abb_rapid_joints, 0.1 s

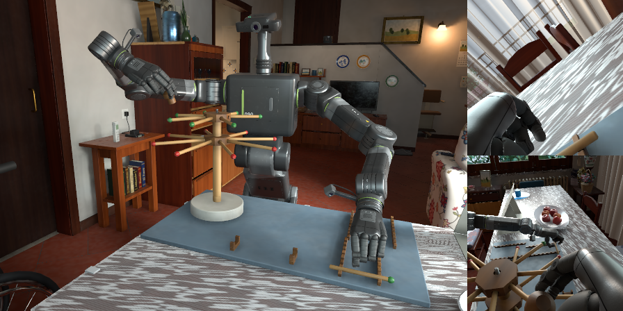R joints 99 44 -68 64 136 -94 -13, 489 -200 410, -51 39 -76, 53 84 8, 30, tips 16 25 125, 24 70 125, 5 69 126, -10 43 56, -22 42 51. L joints 58 44 -62 60 57 -22 12, 692 365 43, 34 -4 -94, -93 11 -35, 8, tips 18 -31 106, 18 -64 108, 7 -43 74, -10 -40 66, -21 -39 59. Torso joints 271. Base. Camera 1423 279 476, -93 -27 -24, -28 96 1
T_ROB_R: MoveAbsJ [98.6,44.3,-68.2,63.6,136.0,-94.3,-12.7], vmax, fine, tool0;
T_ROB_R: g_MoveTo 29.5;
T_ROB_R: Set_thumb [15.8,25.0,124.8];
T_ROB_R: Set_index [23.6,69.7,125.4];
T_ROB_R: Set_middle [5.4,69.4,125.7];
T_ROB_R: Set_ring [-9.7,43.5,55.5];
T_ROB_R: Set_little [-21.9,41.5,50.9];
T_ROB_L: MoveAbsJ [58.3,44.3,-62.4,59.7,57.3,-22.4,12.5], vmax, fine, tool0;
T_ROB_L: g_MoveTo 7.6;
T_ROB_L: Set_thumb [17.7,-30.9,106.0];
T_ROB_L: Set_index [17.6,-63.5,108.0];
T_ROB_L: Set_middle [6.7,-43.3,73.9];
T_ROB_L: Set_ring [-10.1,-40.1,65.8];
T_ROB_L: Set_little [-21.1,-39.1,59.4];
Set_torso [270.5];
Set_base [0.0,0.0,0.0];

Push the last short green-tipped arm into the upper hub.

T_ROB_R: g_MoveTo 15.0;
T_ROB_R: Set_thumb [17.0,36.9,122.4];
T_ROB_R: Set_index [22.6,64.4,123.8];
T_ROB_R: Set_middle [5.4,64.5,124.5];
T_ROB_R: Set_ring [-9.8,42.8,55.8];
T_ROB_R: Set_little [-21.5,41.5,50.9];
T_ROB_L: MoveAbsJ [57.5,43.1,-62.8,57.2,58.4,-20.3,10.8], vmax, fine, tool0;
T_ROB_L: g_MoveTo 3.5;
T_ROB_L: Set_thumb [17.8,-32.8,105.5];
T_ROB_L: Set_index [18.1,-60.6,106.6];
T_ROB_L: Set_middle [6.6,-43.4,73.5];
T_ROB_L: Set_ring [-10.2,-40.3,65.4];
T_ROB_L: Set_little [-21.6,-38.9,59.4];
Set_base [0.0,-0.1,0.0];
